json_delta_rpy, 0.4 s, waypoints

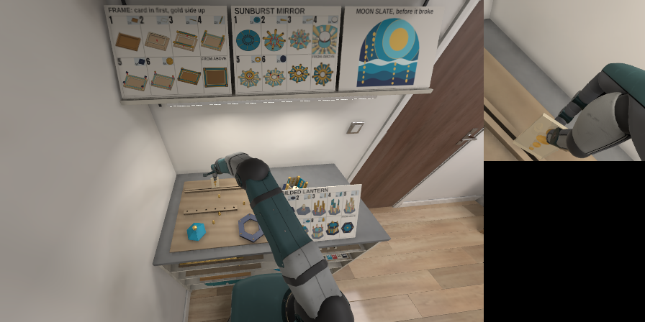R 692 349 945, -4 12 -99, 95 30 -1, 0, tips 15 38 124, 17 53 125, 6 44 67. Base. Camera 23 174 1706, 74 1 -68, 1 -100 0

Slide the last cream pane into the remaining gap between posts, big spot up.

{"arm": {"position": {"x": -12.0, "y": -116.1, "z": 33.7}, "rotation": {"roll": 2.8, "pitch": 10.6, "yaw": -20.7}, "thumb": {"thumb_x": 0.6, "thumb_y": 4.1, "thumb_z": -1.6}, "index": {"index_x": 0.1, "index_y": -3.5, "index_z": -1.2}, "middle": {"middle_x": 0.0, "middle_y": 0.1, "middle_z": 0.0}}}
